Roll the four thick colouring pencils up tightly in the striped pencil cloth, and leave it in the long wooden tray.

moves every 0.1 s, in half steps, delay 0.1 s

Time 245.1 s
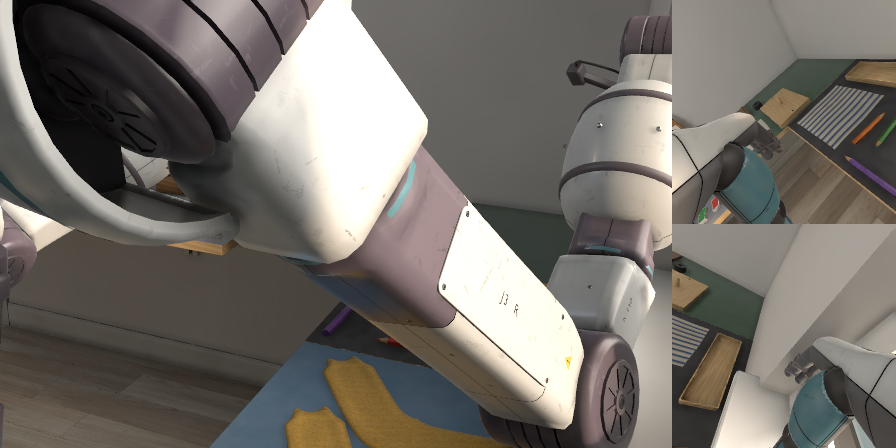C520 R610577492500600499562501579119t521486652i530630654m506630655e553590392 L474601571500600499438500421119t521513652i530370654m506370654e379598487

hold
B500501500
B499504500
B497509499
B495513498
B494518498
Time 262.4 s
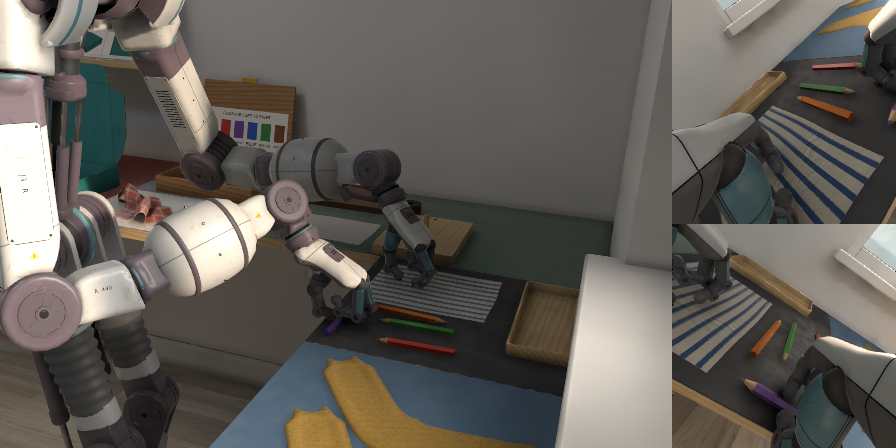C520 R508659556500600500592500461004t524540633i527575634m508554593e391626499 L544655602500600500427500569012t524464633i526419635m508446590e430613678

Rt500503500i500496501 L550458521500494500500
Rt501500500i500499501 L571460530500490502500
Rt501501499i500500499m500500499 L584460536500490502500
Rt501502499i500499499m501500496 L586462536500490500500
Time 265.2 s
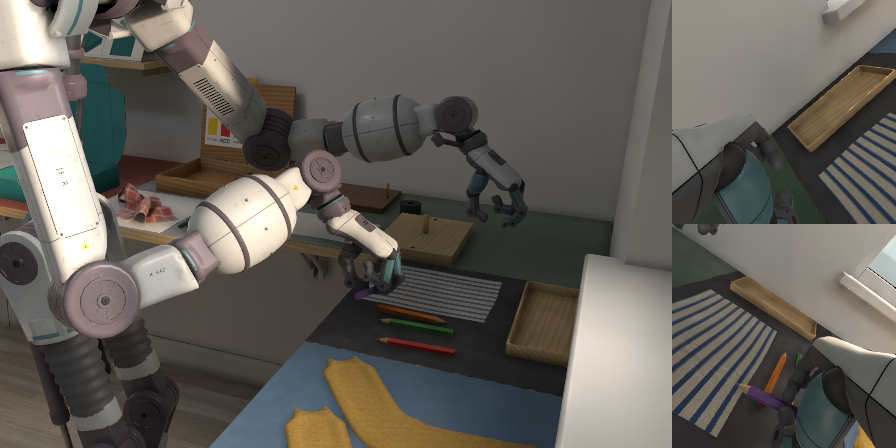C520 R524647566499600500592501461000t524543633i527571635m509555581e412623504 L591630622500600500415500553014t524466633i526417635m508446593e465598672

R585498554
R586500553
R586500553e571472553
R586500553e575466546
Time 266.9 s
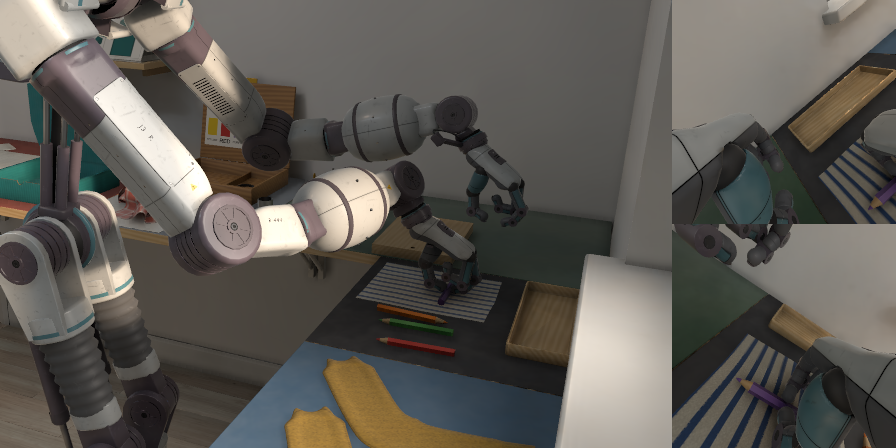C520 R564658591500600500592500461000t524543633i527571635m509555581e456603520 L591629622500600500415500553014t524466633i526417635m508446593e465598672

hold
R498504500t500501500i500498500
Rt501500500i500499500
Rt500499500i500501500
hold
Rt500498500i500502500
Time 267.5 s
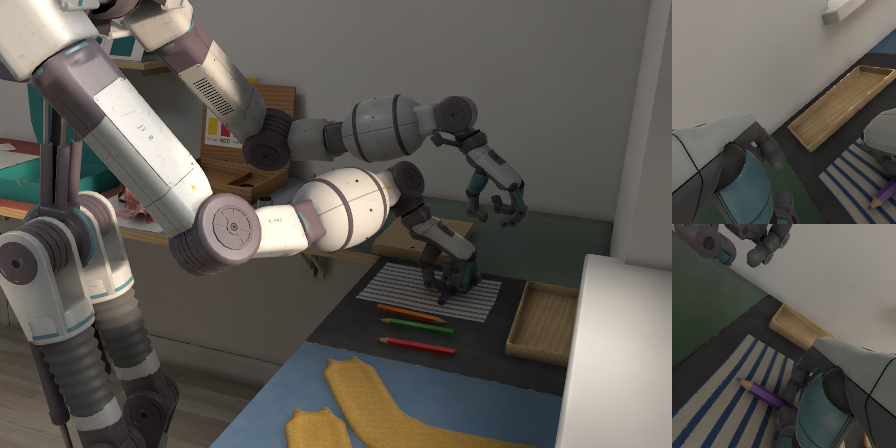C520 R564658591500600500592500461001t524542633i527571635m509555581e456603520 L591629622500600500415500553014t524466633i526417635m508446593e465598672

Ri500502500
Rt500494501i499506500m500500501
Rt500492500i498510500m500499506
Ri499508500m500500507
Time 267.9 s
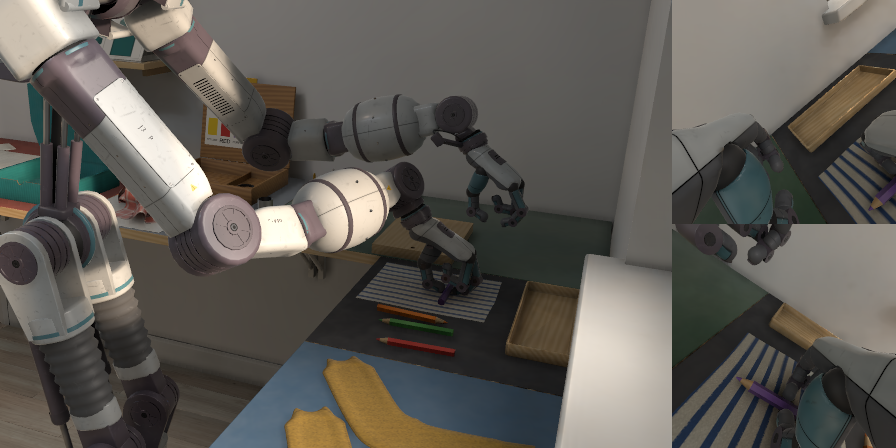C520 R563658591500600500592500461007t524538633i527576635m509555581e456603520 L591629622500600500415500553014t524466633i526417635m508446593e465598672

Rt500498500i499504500m500500508
R500488500m500500506
R500464500i500499501m500500505
R500446498t500501500m500500503
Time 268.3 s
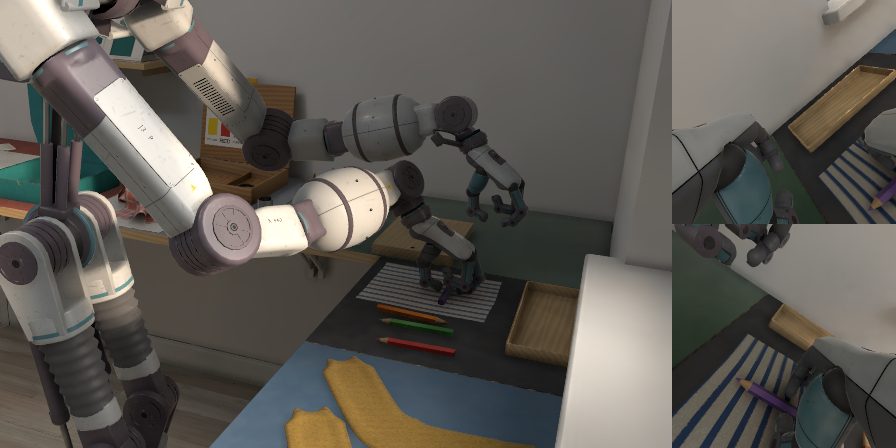C520 R563657591500600500592500461013t524535633i526582635m509555591e456603520 L591629622500600500415500553014t524466633i526417635m508446593e465598672

R498446493
R490458475500484502500e500494451
R480474448500456502500e489496394
R472488423500436500500e475494353
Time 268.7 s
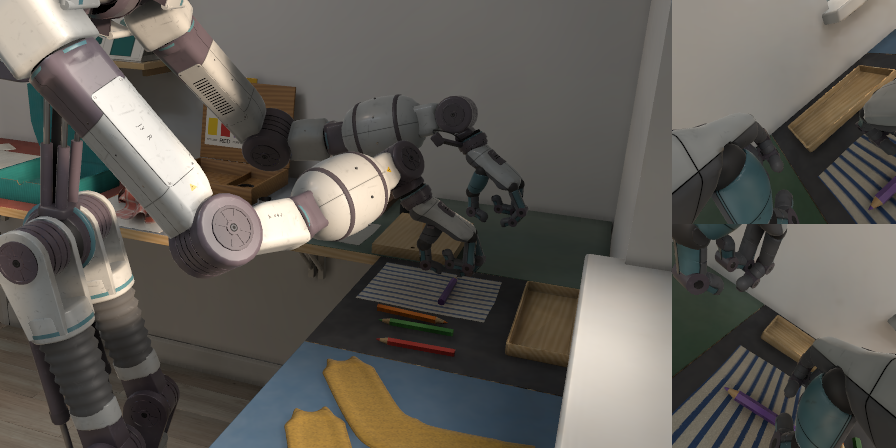C520 R562646588500600499595500469012t524535633i526581636m509555593e457602515 L591629622500600500415500553014t524466633i526417635m508446593e465598672

R466500407502426500500
R463502402502424500500
R463502402501424502500
R462504404501424502500
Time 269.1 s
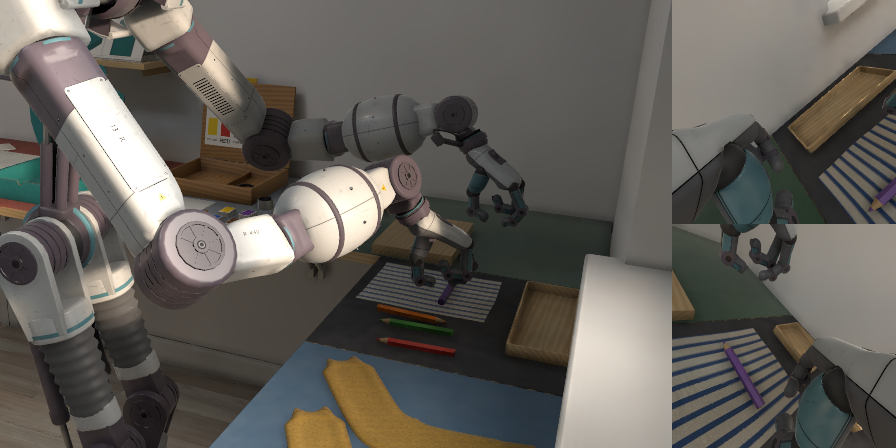C520 R555646569501600499598499521012t524535633i526581636m509555593e451599484 L591629622500600500415500553014t524466633i526417635m508446593e465598672

R465504402503422503500
R464504404503424503500
R468502405503428503500e493422403
R469504410501432502500e502420420
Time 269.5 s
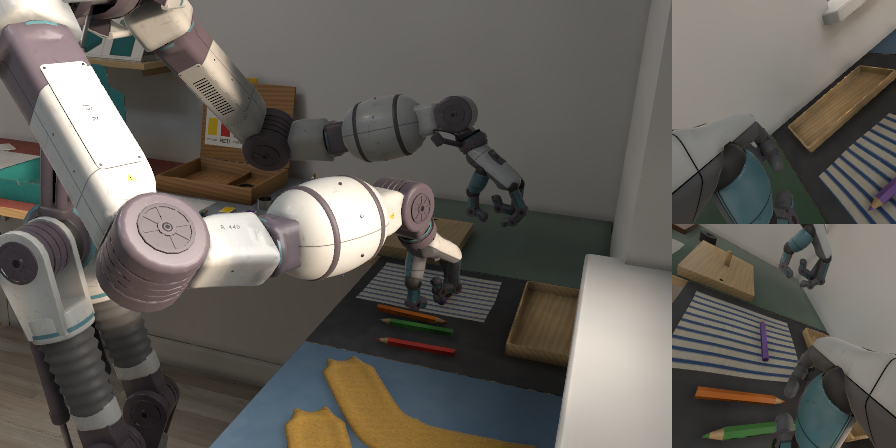C520 R549646552501600499576500565012t524535633i526581636m509555593e447586457 L591629622500600500415500553014t524466633i526417635m508446593e465598672

R471504410501434502500
R473504419501438502500
R482502450503460503500
hold
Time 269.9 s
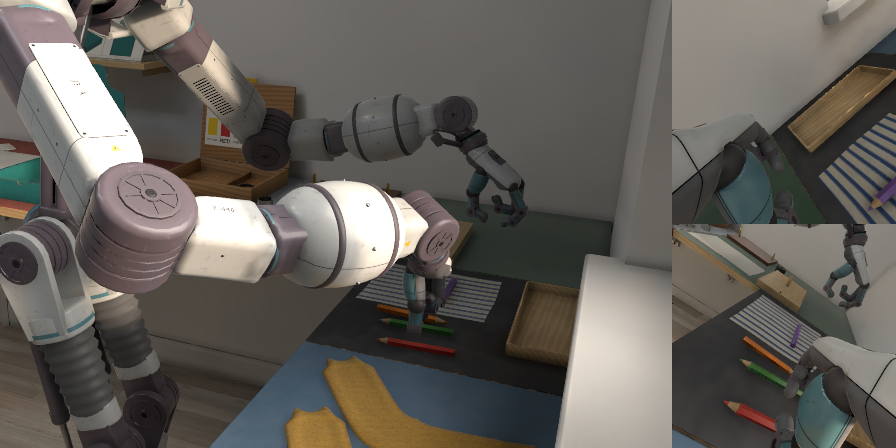C520 R542647533501600499534500594012t524535633i526581636m509555593e446573444 L591629622500600500415500553014t524466633i526417635m508446593e465598672

hold
R500502500
R500504500
R500520502
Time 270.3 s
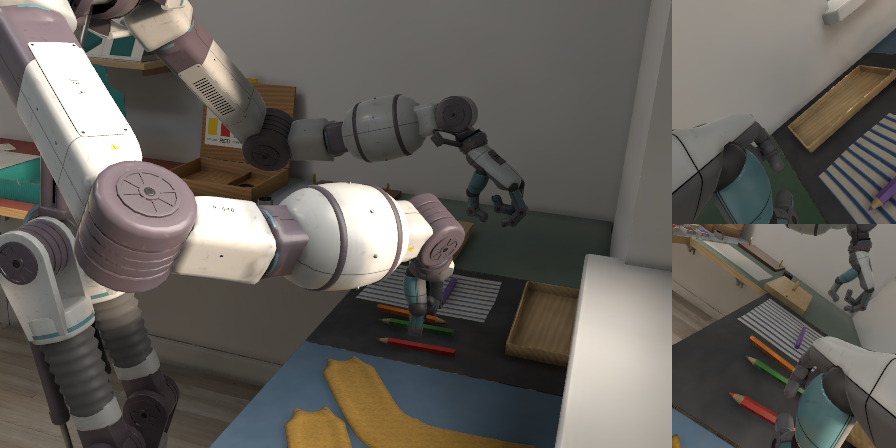C520 R541647532500600500532500595012t524535633i526581636m509555593e446572443 L591629622500600500415500553014t524466633i526417635m508446593e465598672

R499538504500498500500
R497548503
R500544502498498500500
R500536502
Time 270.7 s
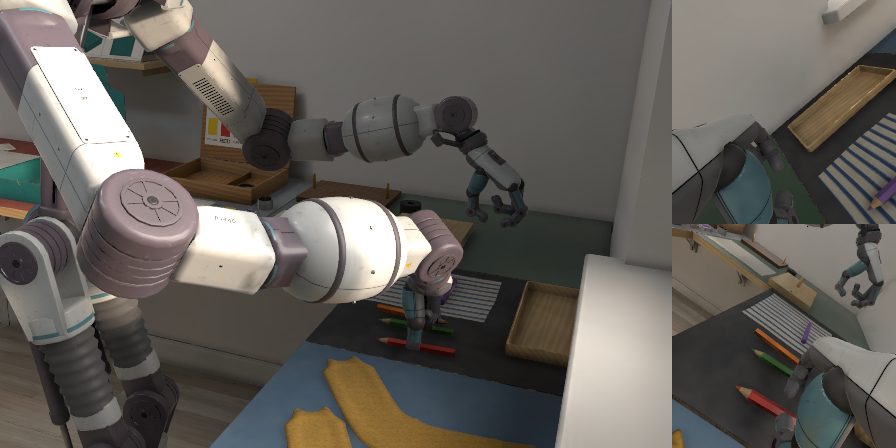C520 R541655532500600500531500595012t524535633i526581636m509555593e446575446 L591629622500600500415500553014t524466633i526417635m508446593e465598672

R500528502
R498518500
R499508498
Ri500502501
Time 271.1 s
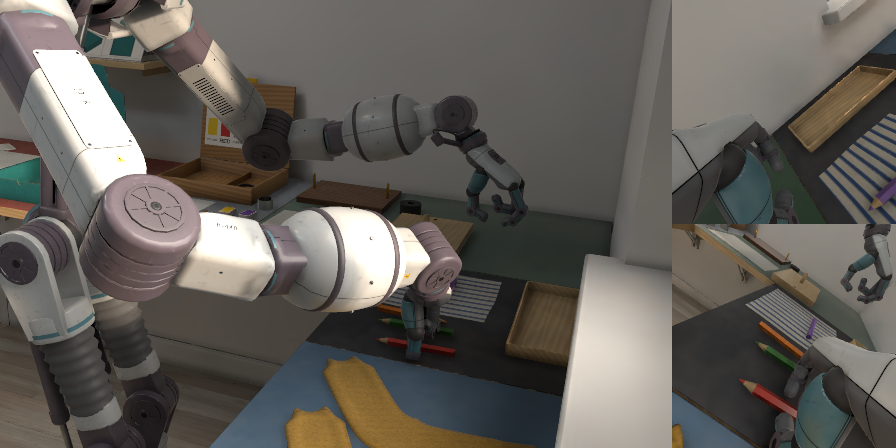C520 R541659533500600500530500595012t524535633i526580634m509555593e446577448 L591629622500600500415500553014t524466633i526417635m508446593e465598672

hold
Ri500500501
Rt500504500i500497501
hold
Ri500496501
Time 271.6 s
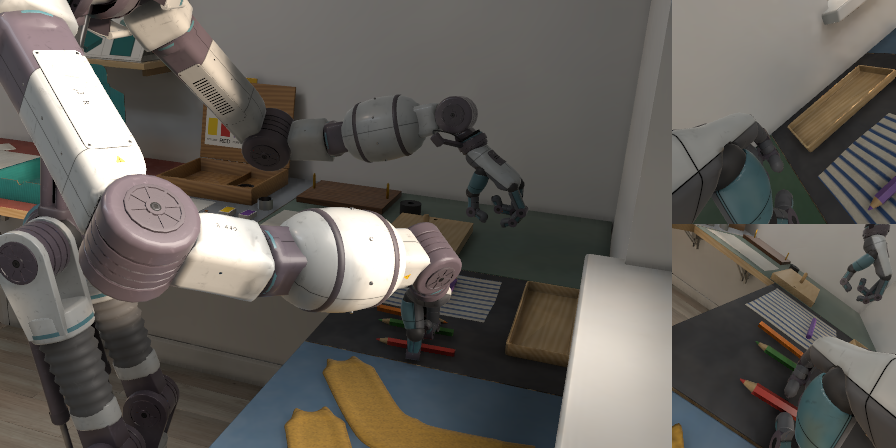C520 R541659533500600500530500595011t524536633i526580634m509555593e446578448 L591629622500600500415500553014t524466633i526417635m508446593e465598672

Rt500502500i500497501
Ri500497501
Rt500502500i500497501
Rt500503500i500497501
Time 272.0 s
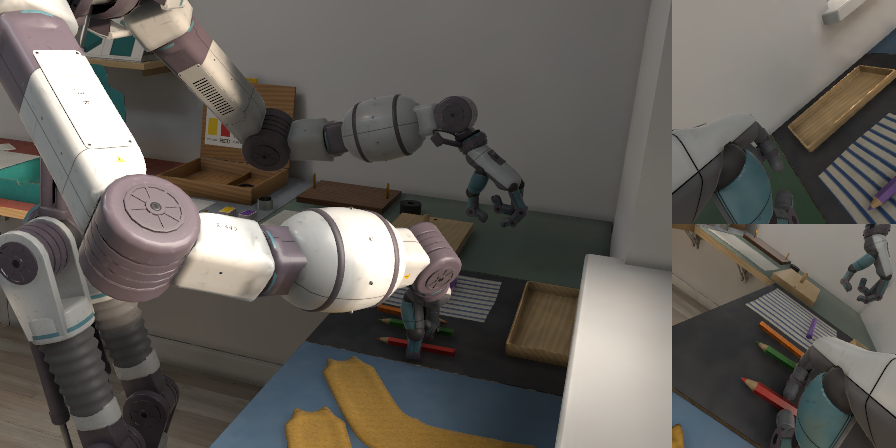C520 R541659533500600500530500595005t524540633i527575634m509555593e446578448 L591629622500600500415500553014t524466633i526417635m508446593e465598672

Rt500503500i500497501
Rt500499500i500501501
Rt500501499i500499500m500500499
Rt500502499m500499496
hold
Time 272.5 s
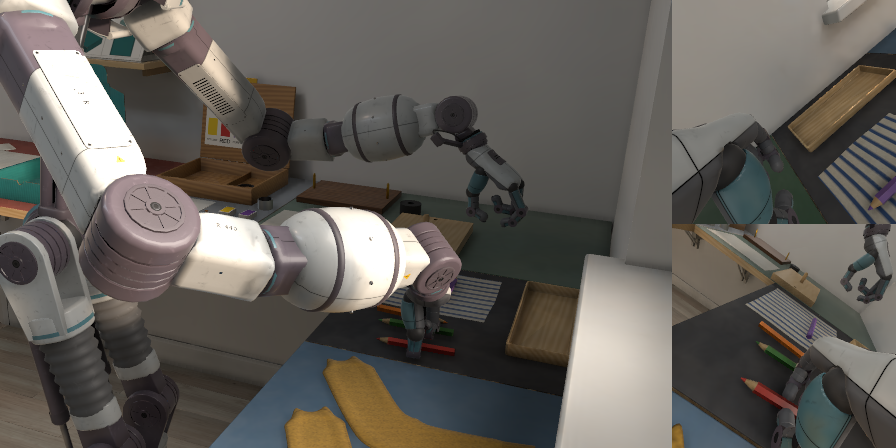C520 R541659533500600500530500595002t524541632i527573634m509555592e446578448 L591629622500600500415500553014t524466633i526417635m508446593e465598672

Ri500498500m500500496
Rm500500496
Rm500500496
Rt501503499m500500496
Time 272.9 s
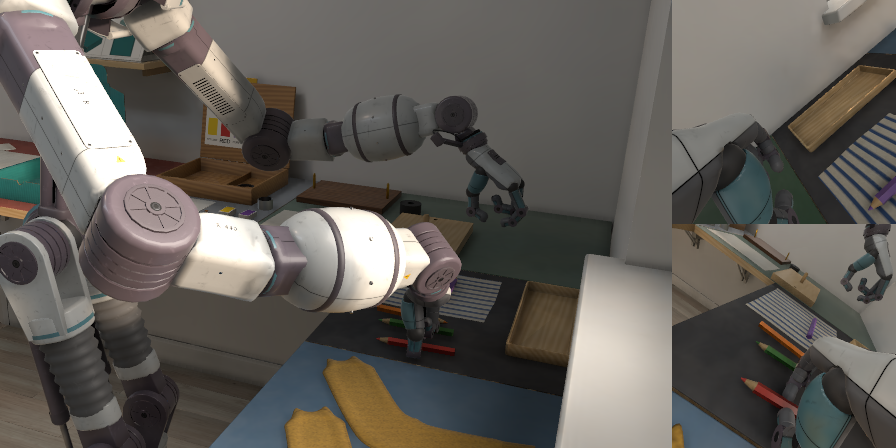C520 R541659533500600500530500595001t524542632i527573634m509554587e446578448 L591629622500600500415500553014t524466633i526417635m508446593e465598672

R499504498i500498500m500500496
R499496498
R499484498m500501497e502488490
R500468498i500497499e503482486
